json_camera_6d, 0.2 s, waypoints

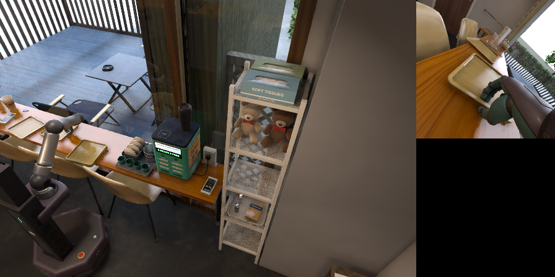R -1129 -54 2183, -19 66 73, -91 -40 13, 17, tips 15 31 124, 24 63 125, 6 63 125, -10 40 66, -22 39 59. Base. Camera 1474, 0 -73 -68
{"arm": {"position": [-1.129, -0.054, 2.183], "rotation": [-0.376, 0.634, -0.676, -0.907, -0.402, 0.127], "gripper": 0.017, "thumb": [0.015, 0.031, 0.124], "index": [0.024, 0.063, 0.125], "middle": [0.006, 0.063, 0.125], "ring": [-0.010, 0.040, 0.066], "little": [-0.022, 0.039, 0.059]}, "base": [0.000, 0.000, 0.000]}

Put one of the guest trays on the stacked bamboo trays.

{"arm": {"position": [-1.129, -0.053, 2.184], "rotation": [-0.376, 0.633, -0.677, -0.907, -0.402, 0.128], "gripper": 0.009, "thumb": [0.015, 0.035, 0.124], "index": [0.024, 0.060, 0.125], "middle": [0.006, 0.058, 0.125], "ring": [-0.010, 0.041, 0.065], "little": [-0.021, 0.039, 0.060]}, "base": [0.000, 0.000, 0.000]}
